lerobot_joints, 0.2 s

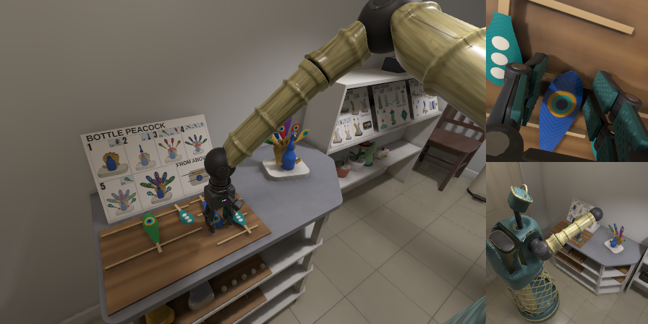R joints 111 17 40 107 98 43 -107, 684 -27 816, 5 1 -100, -9 100 0, 51. Torso joints 676. Base. Camera 204 158 1376, 74 -40 -54, -45 -89 4
{"j1.pos": 111.5, "j2.pos": 17.0, "j3.pos": 40.5, "j4.pos": 106.7, "j5.pos": 98.3, "j6.pos": 43.4, "j7.pos": -106.8, "grip.pos": 45, "t1.pos": 676.4, "forward.pos": 0.0, "left.pos": 0.0, "turn_left.pos": 0.0}

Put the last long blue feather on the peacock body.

{"j1.pos": 111.1, "j2.pos": 16.8, "j3.pos": 40.3, "j4.pos": 106.5, "j5.pos": 98.0, "j6.pos": 43.1, "j7.pos": -106.7, "grip.pos": 45, "t1.pos": 676.2, "forward.pos": 0.0, "left.pos": 0.0, "turn_left.pos": 0.0}
